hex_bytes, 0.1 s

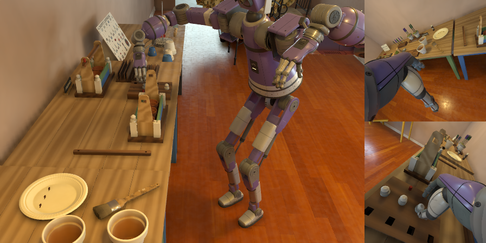R -193 773 1686, 14 99 -1, -4 0 -100, 38, tips 15 21 124, 21 73 125, 4 73 125, -13 74 122. L 356 471 1036, 0 100 0, 83 0 55, 96, tips 15 12 123, 21 -106 124, 4 -106 125, -13 -107 122. Base. Camera 1663, 1 53 85, 100 -1 0

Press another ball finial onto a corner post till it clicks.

7F07FA8748008008009C6800800800800800800800800800800800800800800800800800800000800800800800800800800800800800800800800800800
